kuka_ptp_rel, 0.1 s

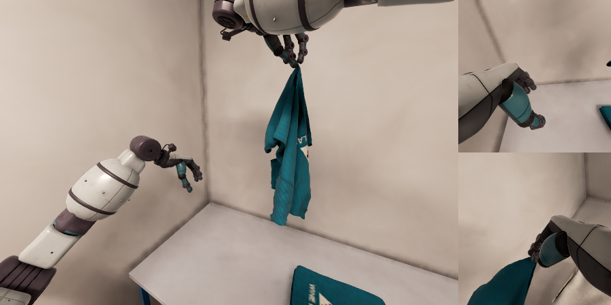R joints 148 3 -102 64 -125 114 -100, 731 -10 953, 40 -50 -76, 49 -59 64, 0, tips 18 51 152, 30 58 154, 5 66 154. L joints 53 54 -12 108 67 -83 39, 694 366 486, 12 -41 -91, -99 -9 -9, 75, tips 21 -10 153, 30 -105 155, 6 -105 154. Torso joints 555. Base. Head 17 14. Camera 135 28 786, 93 29 -25, 30 -96 0

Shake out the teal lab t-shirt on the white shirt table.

L: PTP_REL {A1 -3.04, A2 -0.64, A3 2.15, A4 1.37, A5 0.14, A6 2.67, A7 1.96}
L: GRIP(63.1)
L: SET_thumb({thumb_x 1.0, thumb_y 0.6, thumb_z 0.0})
L: SET_index({index_x 0.0, index_y -3.6, index_z -0.1})
L: SET_middle({middle_x 0.0, middle_y -4.5, middle_z 0.0})
